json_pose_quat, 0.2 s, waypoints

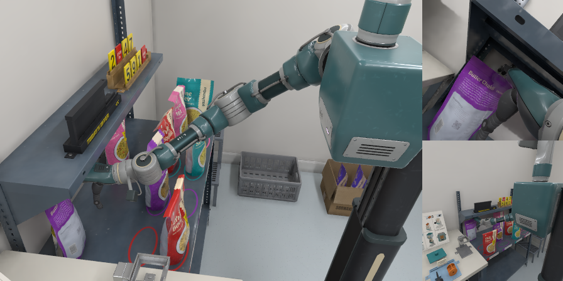R 721 9 204, 65 14 -75, 73 16 66, 96, tips 15 -35 107, 21 129 108, 4 129 109, -12 130 106, -30 124 84. Base. Camera 301 646 850, 6 -83 -55, -99 -11 5
{"arm": {"position": [0.721, 0.009, 0.204], "rotation": [0.225, 0.587, 0.727, 0.276], "gripper": 0.096, "thumb": [0.015, -0.035, 0.107], "index": [0.021, 0.129, 0.108], "middle": [0.004, 0.129, 0.109], "ring": [-0.012, 0.130, 0.106], "little": [-0.030, 0.124, 0.084]}, "base": [0.000, 0.000, 0.000]}

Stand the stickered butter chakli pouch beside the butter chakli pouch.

{"arm": {"position": [0.749, 0.023, 0.194], "rotation": [0.224, 0.589, 0.726, 0.276], "thumb": [0.015, -0.021, 0.117], "index": [0.021, 0.106, 0.125], "middle": [0.004, 0.107, 0.125], "ring": [-0.012, 0.108, 0.121], "little": [-0.028, 0.108, 0.100]}, "base": [0.000, -0.001, 0.000]}
